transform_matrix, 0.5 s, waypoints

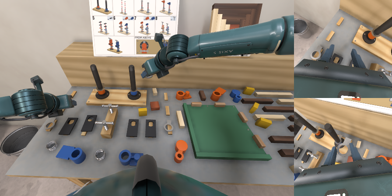R 571 -7 193, 56 39 -73, 57 -82 -1, 41. L 473 348 99, 65 19 -74, 28 -96 0, 54. Base. Head 0 44. Camera 111 0 487, 72 0 -69, 0 -100 0
right matrix: 0.609 0.565 0.557 0.571 0.411 -0.825 0.388 -0.007 0.679 -0.008 -0.735 0.193; gripper: 0.041
left matrix: 0.706 0.278 0.651 0.473 0.205 -0.961 0.187 0.348 0.677 0.001 -0.736 0.099; gripper: 0.054
base: 0.000 0.000 0.000
head: -0.001 0.767

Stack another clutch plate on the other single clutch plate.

right matrix: 0.609 0.565 0.556 0.610 0.412 -0.825 0.388 0.054 0.678 -0.007 -0.735 0.229; gripper: 0.033
left matrix: 0.688 0.360 0.630 0.383 0.263 -0.933 0.246 0.424 0.676 -0.003 -0.737 0.087
